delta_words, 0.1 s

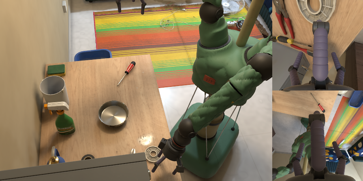R -8 758 1063, 0 100 0, -80 0 60, 102. L 127 1162 499, -36 89 -27, 71 45 54, 102. Camera 1203, 1 78 62, 100 -1 0

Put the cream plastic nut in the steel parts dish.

R tipaway 0 L left 3 away 4
